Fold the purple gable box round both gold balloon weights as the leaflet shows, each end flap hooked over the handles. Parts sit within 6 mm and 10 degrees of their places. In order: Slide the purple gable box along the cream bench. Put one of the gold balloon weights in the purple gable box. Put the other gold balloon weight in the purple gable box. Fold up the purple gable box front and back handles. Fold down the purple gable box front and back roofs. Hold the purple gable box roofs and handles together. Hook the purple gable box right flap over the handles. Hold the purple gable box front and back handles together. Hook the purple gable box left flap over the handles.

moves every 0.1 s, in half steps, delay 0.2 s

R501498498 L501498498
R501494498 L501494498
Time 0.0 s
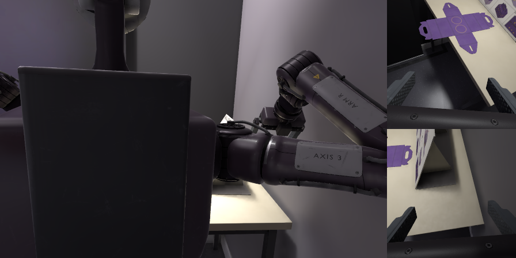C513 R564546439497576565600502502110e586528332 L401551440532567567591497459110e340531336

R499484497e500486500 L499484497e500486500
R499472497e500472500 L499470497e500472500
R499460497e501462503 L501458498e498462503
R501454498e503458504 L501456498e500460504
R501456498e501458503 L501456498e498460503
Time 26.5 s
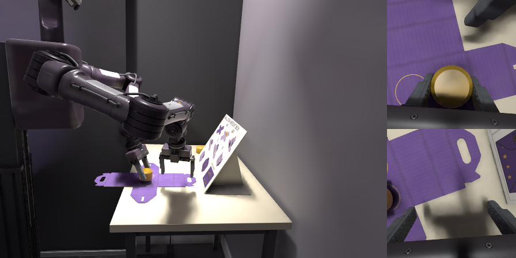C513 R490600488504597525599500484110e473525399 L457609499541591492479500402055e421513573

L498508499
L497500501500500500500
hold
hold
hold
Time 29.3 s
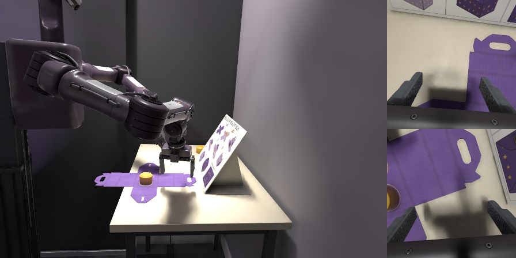C513 R490600488504597525599500484110e473525399 L477595540547588509513503401088e403504589

L543496591500488496500
L543496591502488497500
L543496591500488496500
L542496588500488496500
L542496588500488496500
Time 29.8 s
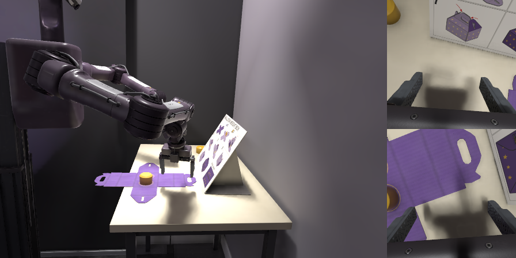C513 R490600488504597525599500484110e473525399 L490594566549586515525503403088e398504592

L544494589501490494500e518498492
L543494591501490494500e521504487
L544494589501488494500e527510485
L541496585500488496500
L538496583502490497500
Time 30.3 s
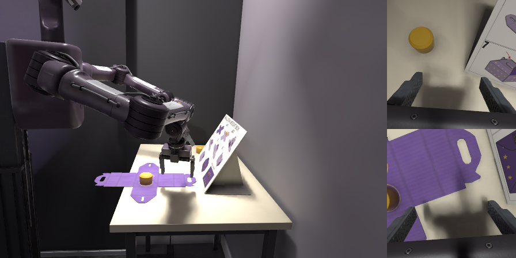C513 R490600488504597525599500484110e473525399 L503594592550584520535502406088e400504591

L531496568502492497500
L522496547500494496500
L511494525
hold
L497498496
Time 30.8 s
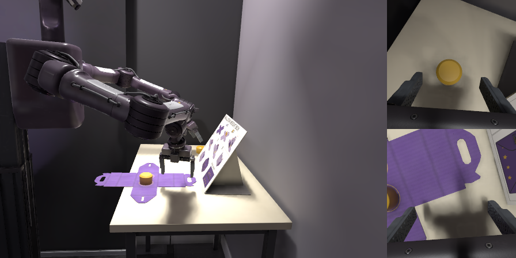C513 R490600488504597525599500484110e473525399 L513594612551582525543500410088e407507587

hold
hold
hold
L497498496
L498498495
hold
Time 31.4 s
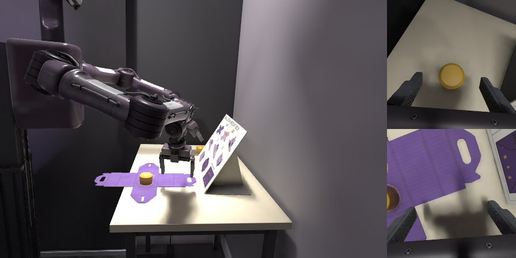C513 R490600488504597525599500484110e473525399 L514593613552582525543500410088e408508586

hold
hold
L505528503
L515558506
L518570508
L518566508
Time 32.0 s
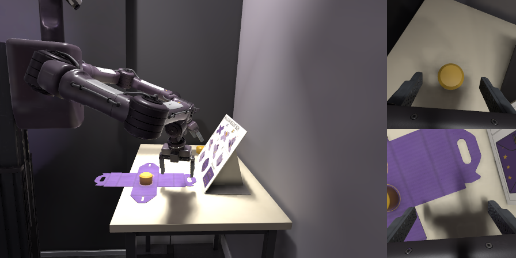C513 R490599488504597525599500484110e473525399 L514596613552582525543500410088e409509585

L511552504
L506534501
L502516501
hold
hold
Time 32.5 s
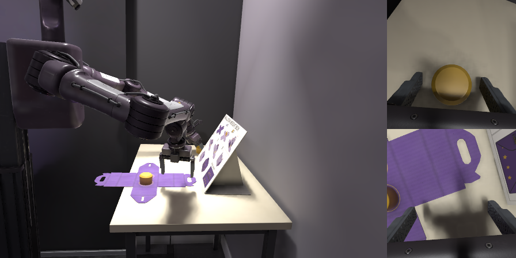C513 R490600488504597525599500484110e473525399 L519613615552582525543500410088e419522573

L493496496500500500461
hold
hold
hold
hold
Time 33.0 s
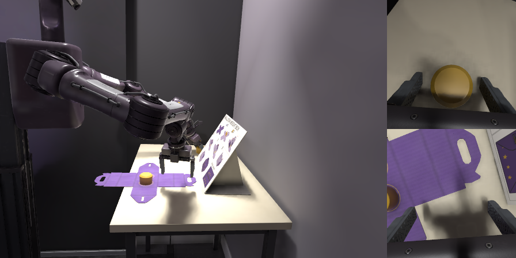C513 R490600488504597525599500484110e473525399 L520613615552582525543500410088e420523571

hold
hold
hold
hold
L495496497
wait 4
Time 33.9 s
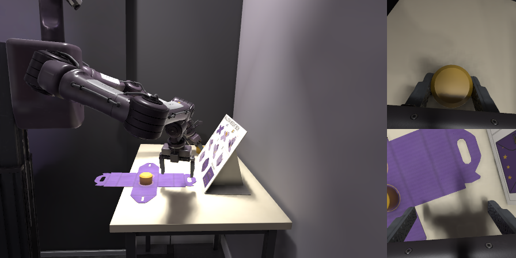C513 R490600488504597525599500484110e473525399 L520613616552582525543500410055e420523571

L492494498
L490494497
hold
hold
hold
L496464495502504501500
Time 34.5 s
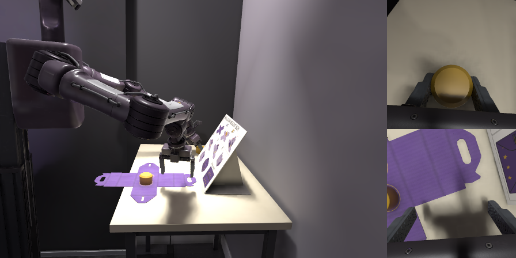C513 R490600488504597525599500484110e473525399 L519613616552582525543500410055e419523573

L495434493501508503500
L488414484498512503500
L476416468500516504500
L462442444499524506500
L448474420498530508500
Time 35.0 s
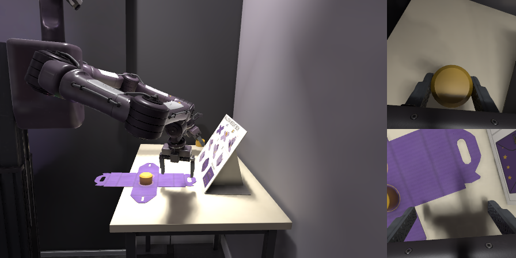C513 R490600488504597525599500484110e473525399 L518599613552583521537501407055e415514580

L444492409498532508500e458472529
L443496406499530506500
L441498405499530506500
L441498405500532504500
L440500407498532503500
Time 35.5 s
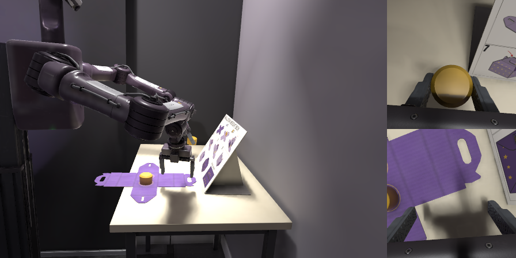C513 R490600488504597525599500484110e473526399 L504594591550586507510502401055e401503591

L440500407498530503500
L440500407498532503500
L440498407497532501500e483492506
L442498408496530500500
L440498407497530501500
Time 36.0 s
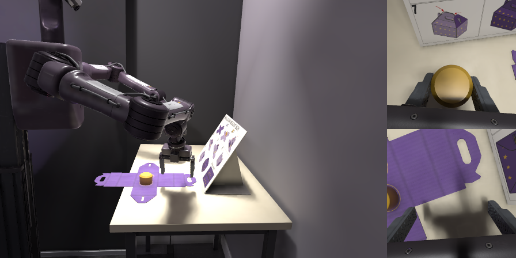C513 R490600488504597525599500484110e473525399 L488594566547588491480501402055e391501595

L441498409498532499500
L441498409497532496500
L439498408497530496500
L439498408497530498500
L439498408495530497500e505500498
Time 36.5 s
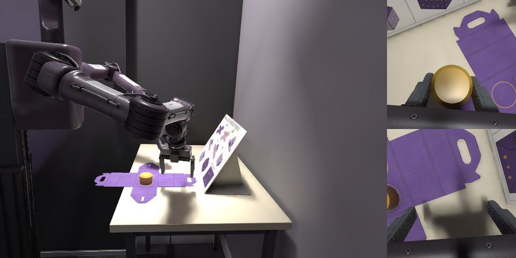C513 R490600488504597525599500484110e473526399 L472594541544587476452500412055e386501597

L443500410496530495500
L450518421497530494500
L457540437497528494500
L476552466497520494500
L490552490497514496500
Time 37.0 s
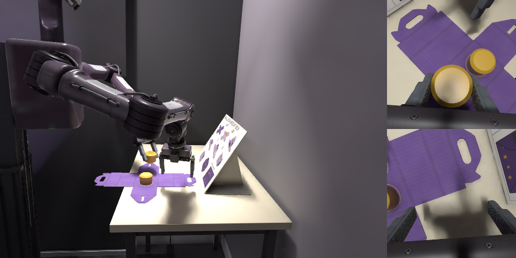C513 R490600488504597525599500484110e473525399 L457597517538584461429499429055e387503596

L496532500
hold
L498498499
hold
L500498500
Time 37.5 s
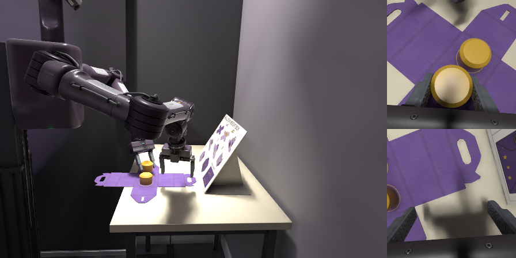C513 R490600488504597525599500484110e473525399 L455606515536582457423500436055e390509595

hold
L500508500498500499500
L501524498
L501530498
L501524498
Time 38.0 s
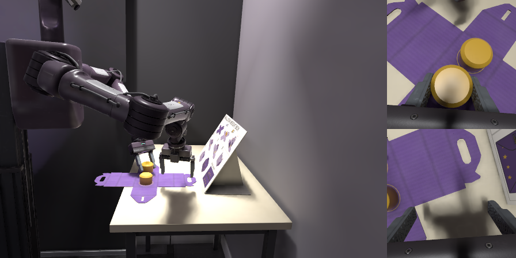C513 R490600488504597525599500484110e473525399 L455608515537582456424500436055e390509595

L500514500500502500519
L498506499
hold
hold
hold
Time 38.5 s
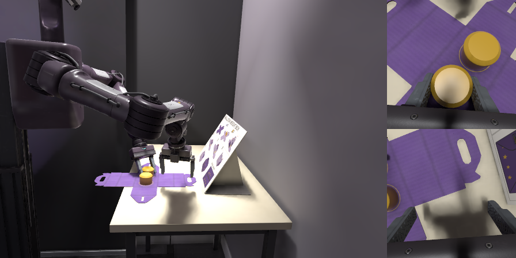C513 R490600488504597525599500484110e473525399 L456613515536582456423500436055e392512594

hold
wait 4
L502500501
hold
L500500500
hold
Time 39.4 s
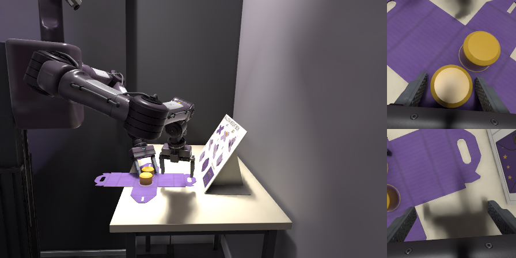C513 R490600488504597525599500484110e473525399 L456613515536582456423500436074e392512594

hold
R503504511496494500500e510490526 L497464501507504499500
R506510522491490500500e520476550 L495430502517508503536
R509510525488488500500e520472562 L479426500523512504500e520444497
R510510524487488499500e517476564 L464440496527516506500
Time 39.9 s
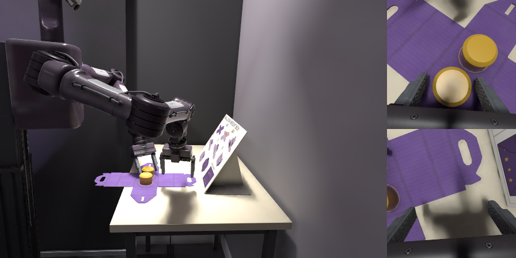C513 R491600490503597523599500487110e474524401 L456608515535584458422502438074e392510594

R511510525487488499500e511484566 L446466490527518509500
R510510524488488500500e507490566 L430492486527518509500
R509510525490488501500e505486565 L421506485527520509500
R509510525488488500500e502480570 L419508484526520510500
R510510524488488500500e497484570 L419510484525520512500
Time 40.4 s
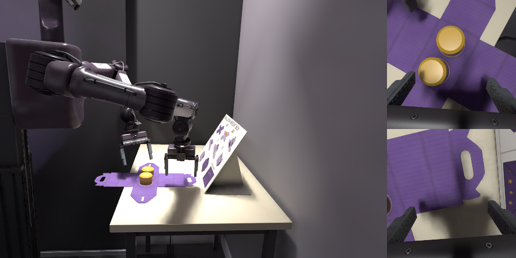C513 R494604497500599511600500499110e478519418 L442598513524594475412510453110e398499592

R510508524489488503500e494482572 L421514485525520512500
R510510524489488503500e489482576 L425524486525520512500
R510510524490488501500e485484579 L430532486524520514500
R508510523490488501500e479484578 L436538487522518515500
R507506520490490501500e475492573 L446536490518516513500
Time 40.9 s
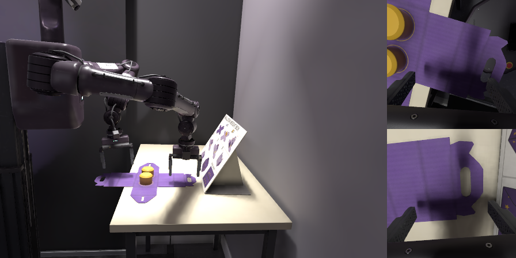C513 R497607504497600500599503510110e477513437 L421603509511599495404509474110e416498579

R505500512496494500500e484496541 L467522493510510506500
R499500502
R497500496500500500500
R497500496
hold
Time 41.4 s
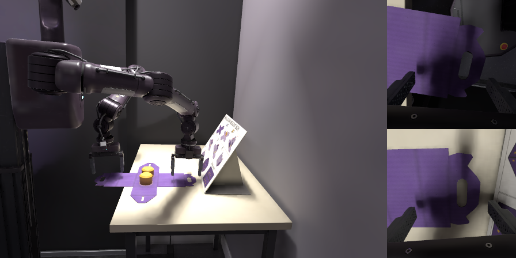C513 R498609508497600494599504516110e473511449 L412609508504600505401505484110e428504565

R498502499 L498502499
R497518498 L495516497501500498500
R497534496 L493530496502500497500
R496530495 L497526498
R494516499 L503516499
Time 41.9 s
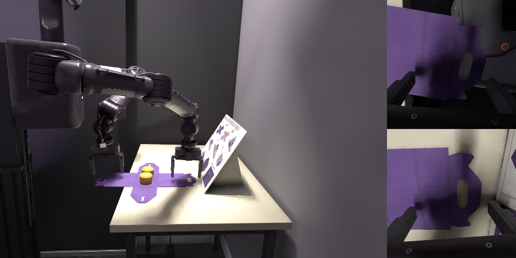C513 R498612508496600494599505516110e472512450 L412612508505600506402506484110e428505565

R492506498 L505506498
R488502498 L507500499
R485502498 L509500500
R486500497 L507500499
R488498498501498503500 L503496499
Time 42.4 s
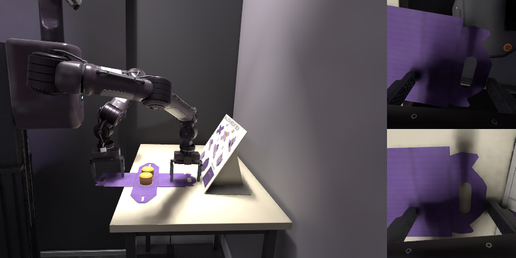C513 R497615508498600494599503516110e472514450 L413615508505600506402506484110e429508564

R490496497505498503500 L501494498495500497500
R489496499518500505500 L501494498482500495500e453500563
R492496498527500509500 L502496497472500493500e413514605
R491496500532502509500 L502496497467502493500e385520614
R492494502534506510500 L504494497467508493500e374516601
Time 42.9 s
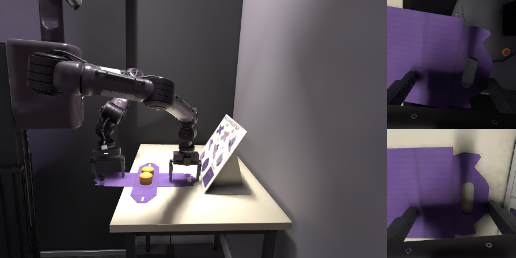C513 R497615507496600503599503516110e474514444 L413615508506600497401506484110e424508570

R492492507528516511500 L504492493473516491500e389516571
R491490508522522515500 L507492488476522489500e410514546
R493490505527516513500 L504492489473516491500e404514540
R494492503535508508500 L505492496467508493500e392510538
R493488501536504504500 L505488498464504494500e400502526
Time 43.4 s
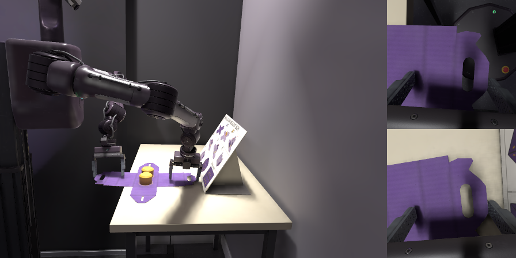C513 R496613509490595530599509505110e478518426 L413613506509595470400508495110e396513592

R491482500535502504500 L505484498466502495500
R492488498522500501500 L505488498479500497500
L505494498492500498500
hold
hold
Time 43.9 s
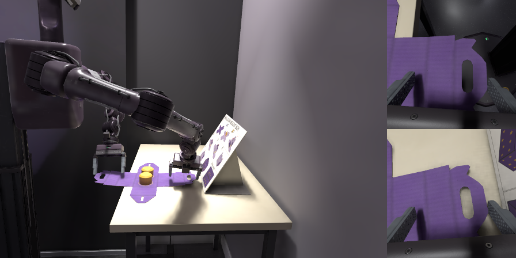C513 R496611509490584554600509504110e476523408 L413611506510584447401509496110e374514599

hold
R491482500512500502500 L507482499488500498500
R487462499521500503500 L512462500479500497500
R479446497518498501500 L518446501483498497500
R468434496510496499500 L525434500491498500500
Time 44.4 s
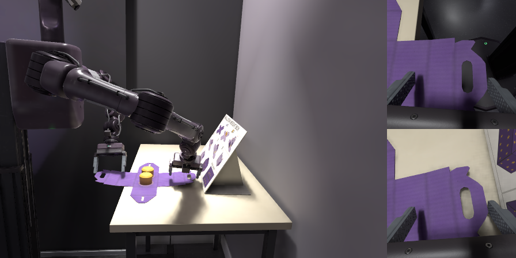C513 R496608509490581558599509504110e475523406 L414608506510580441400509496110e372513599

R456428496505498498500 L538428501496498503500
R446428495501498498500 L551426503498498503500
R436426491499496502500 L563426506498498499500
R427428487501494507500 L570428510501496494500
R419436484499494513500 L576434511502494488500e522474498
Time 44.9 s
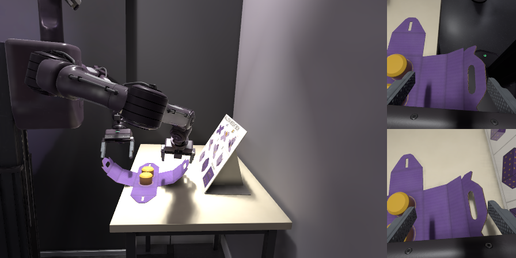C513 R486590508491577563600506506110e473518394 L424590507509576436400506494110e368507600

R412442485498496520500 L583442512502496480500e522476498
R408452487499498527500 L588452511502498471500e520486497
R410466488498498529500 L589462509503498470500e524490498
R429480492498498520500 L587482508502500480500
R452496496500498504500 L577498506
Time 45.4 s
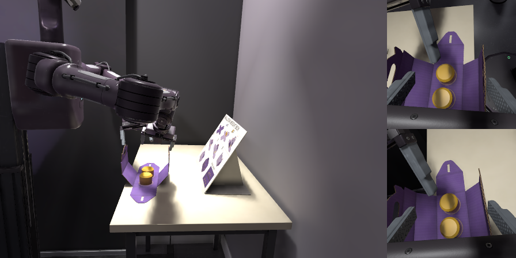C513 R463574505476575562597523509110e472514388 L447574510524575438403524491110e373501599

R471510498502500488500 L545504502
R485516498504500472500
R489518499504500465500 L497498498
R492516498504500465500
R498512499502500471500
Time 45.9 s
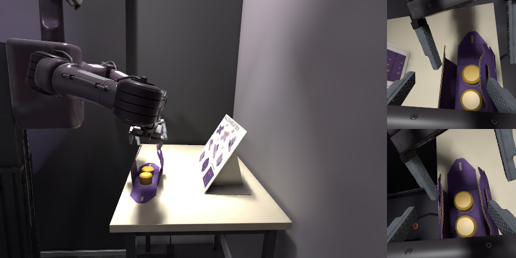C513 R454575504483576563598514510110e471515386 L460574511528574438405529491110e382500598

R504510497501500482460
R510508499500500491460
R513506501499500497460
R507502499
R501500498500500500460
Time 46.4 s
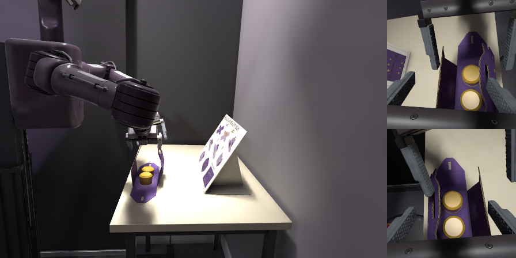C513 R455578504498577564599495510105e470516386 L460573511528573438405529491110e382500598

R498500499500500500467
hold
hold
hold
L475508509497500517500
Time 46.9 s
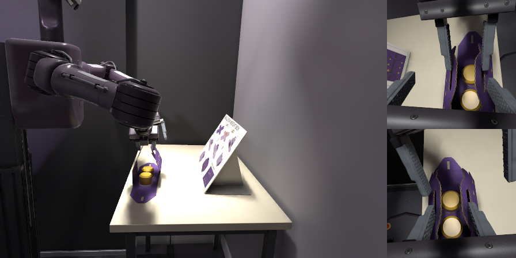C513 R455578504498577564599495510050e470516386 L460573511528574438405529491110e382500598

L455522518497500533500
L467538518497500537500
L486550513496500535460
L497544505497500521460
L500528500501500507460
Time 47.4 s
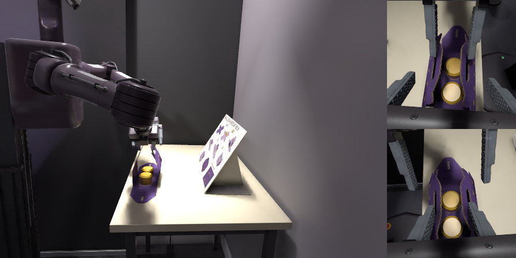C513 R455578504498577564599495510050e470516386 L454580515511577437401506490110e384501597

L498512499
R497496496 L497504498
R498484487500500504500 L498502499500500500460
R502470476499500506490 L498502499500500500460
R508468454494500506460e486468467 L498502499500500500460
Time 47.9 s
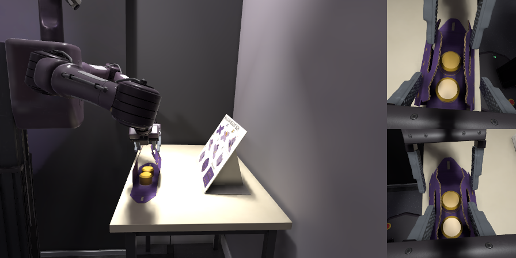C513 R455578504497577564599495510050e470516386 L454586515506577436400500490081e389503596

R511476432488500505460 L498502499500500500490e505498498
R516488419484500500460 L498500499500500500490e507494499
R517504413480500498460 L498500499500500500490
R507534422478500499468 L498502499500500500490
R499558437478500499500 L498504499500500500490
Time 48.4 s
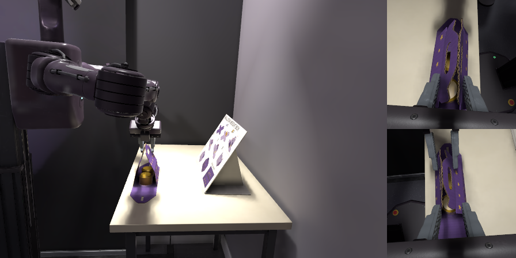C513 R459572487495582556600499510024e465508375 L454586515506577436400500491039e389502596

R494568453480500498500 L501502498500500500460
R492562466483500497500 L501500498500500500490
R493536480 L498500499501500498490
R496510491 L497502498500500500490
R497500498498500499500 L498502499500500500490
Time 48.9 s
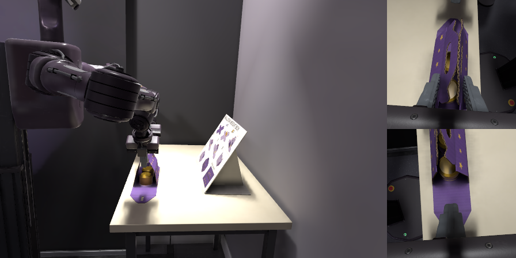C513 R458587473496591541600500510000e462510372 L454586515506576436400500491036e389502596

L498500499500500500490
L498498499500500500492
L497500501500498500490
L497500501500500500490
L497500501502500501490
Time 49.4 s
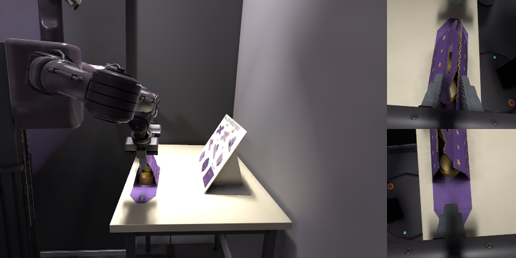C513 R458588473496591540600500510000e462510372 L454586515506576436400500491027e389503596

L498498499500500500491
L498498499501500498492
R498498499 L498498499501500498491
L498498499500500500491
hold
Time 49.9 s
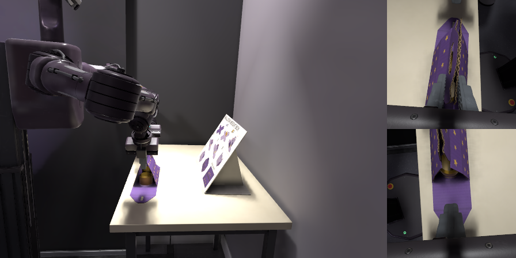C513 R458588473496591540600500510000e462510372 L454587515506577436400500490017e389503596

hold
L498498499500500500495
hold
hold
R495522518515500502500
R494544536528500504500
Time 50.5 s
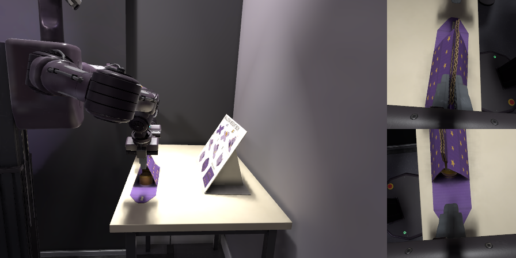C513 R458588473496591540600500510000e462510372 L454587515506577436400500490007e389503596

R495550538530502503500
R494548540533502503500
R493540544533500503500
R494528547531500502500
R494516543525502500500
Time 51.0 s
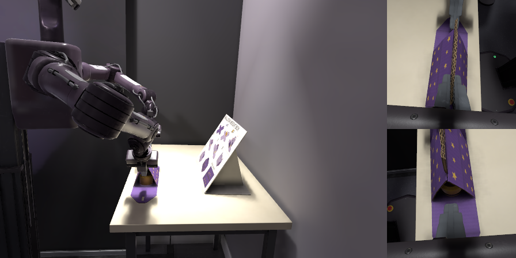C513 R457599483494579561600501509000e458517369 L454587515506577436400500490004e389503596

R495508534518502501540
R496502519511500501540
R497500505504500500540
R497498501501500498540
R497498498500500500539
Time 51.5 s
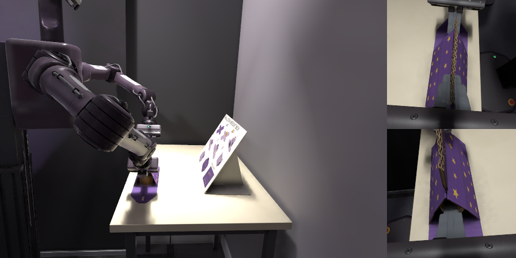C513 R456602492493567574600500509000e458524371 L454587515506577436400500490004e389503596

hold
hold
hold
hold
L498500499
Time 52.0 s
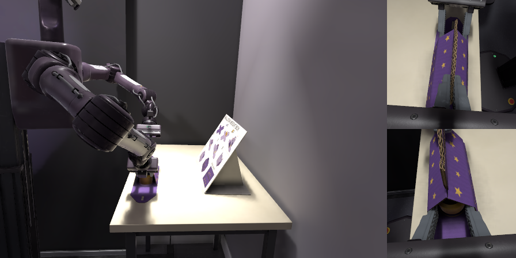C513 R456602491493567574600500509041e458524371 L454587515506577437400499490004e390502596

R498500499498500499500 L498506499
R499502481486498497500e510486503 L498514499
R499502461475498495500e511476501 L498522499
R503504449469498494500 L497532501
R506506448466496495478 L493540501
R506510448466496495500 L493540501
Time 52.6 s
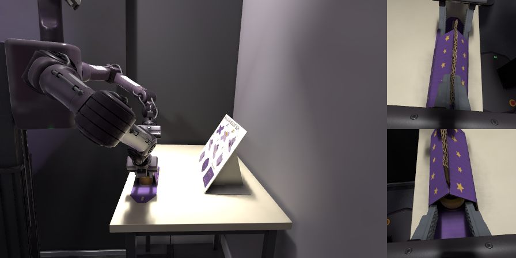C513 R456603487494574567600499510042e459521371 L454588515506576436400500491004e390503596

R505512450466496495500 L495534502502498501510
R503512449466496495500 L497526501502498501505
R503512449465498496500 L497518501
R504512447465498496500
R504512447466496495500 L496508500
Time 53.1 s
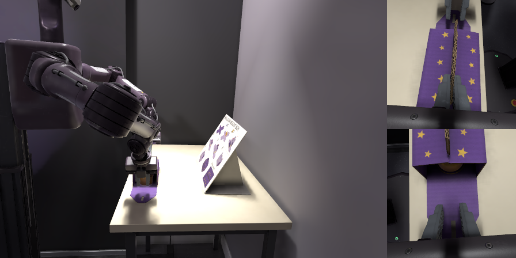C513 R458606473496591541599498514020e462517374 L454595515506576436400500491004e392507595

R504512447466496495500
R503512449465496496500
R503512449465496496500
R504510452470496497500e525488549
R501504470480498498500
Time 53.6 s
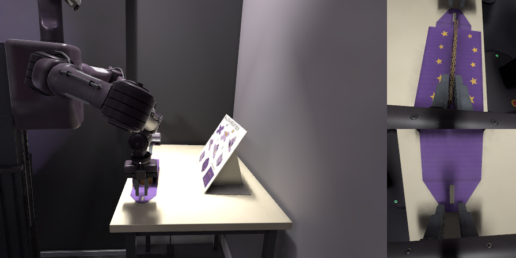C513 R459609458499600510598499517020e468517382 L454596515506576436400500490008e392507595

R500500488
hold
L497504501502500501492
hold
hold
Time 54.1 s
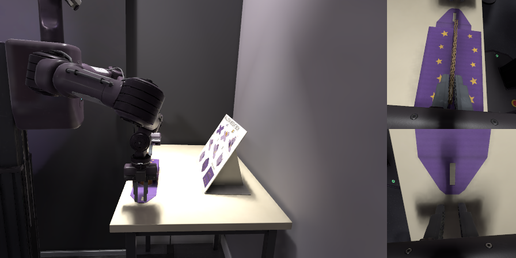C513 R460611452501600495598500519020e472515388 L454596515506576436400500490008e392507595

hold
hold
hold
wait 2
R502514501500500500492
R503526502
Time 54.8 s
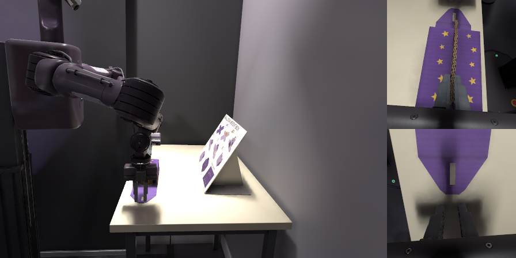C513 R460611452501600495598500519020e472515388 L454596515506577436400499490004e392507595

R501524503
R498516503
R499508506
R497502510
R498502512
